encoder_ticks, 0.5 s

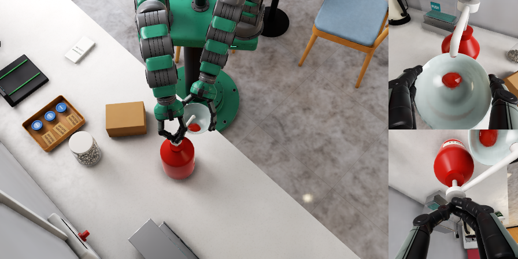R joints -11 13 -1 8 5 27 -96, 795 -29 1173, 45 15 -88, -32 95 0, 0, tips 0 -4 145, 12 5 145, -12 6 146. L joints -16 3 0 29 8 1 81, 680 29 1078, 73 -22 -64, -29 -96 0, 124, tips 0 74 146, 12 -64 148, -12 -71 148. Camera 1332 81 2393, -42 -3 -91, -8 100 0
1926,2199,2036,2140,2103,2350,957,0,0,-4,145,12,5,145,-12,6,146,1865,2082,2050,2381,2140,2062,2972,124,0,74,146,12,-64,148,-12,-71,148

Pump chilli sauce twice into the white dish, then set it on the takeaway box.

1927,2203,2036,2126,2101,2366,959,0,0,-1,144,12,4,146,-12,4,146,1866,2082,2050,2381,2140,2062,2972,109,0,58,151,12,-47,150,-12,-62,151
